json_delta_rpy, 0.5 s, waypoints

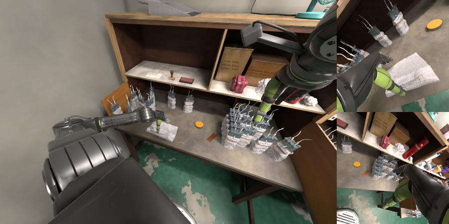R 426 24 1213, 0 0 -100, 100 0 0, 96, tips 15 -12 123, 21 106 124, 4 106 125, -13 107 122, -28 104 102. L 403 421 845, 6 2 -100, -92 -38 -6, 96, tips 21 13 123, 21 -103 125, 4 -107 125, -13 -107 121, -29 -105 102. Camera 83 58 1417, 53 49 -69, 68 -74 0

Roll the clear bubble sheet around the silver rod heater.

{"right": {"position": {"x": -0.1, "y": 0.0, "z": 0.0}, "rotation": {"roll": 0.1, "pitch": -0.1, "yaw": 0.0}}, "left": {"position": {"x": 9.4, "y": 1.9, "z": -2.4}, "grip": 0.80, "thumb": {"thumb_x": -6.3, "thumb_y": -15.4, "thumb_z": 1.2}, "index": {"index_x": 0.0, "index_y": 10.9, "index_z": 1.0}, "middle": {"middle_x": 0.0, "middle_y": 13.4, "middle_z": 0.0}, "ring": {"ring_x": 0.1, "ring_y": 12.5, "ring_z": 0.3}, "little": {"little_x": 1.1, "little_y": 9.8, "little_z": 5.0}}}
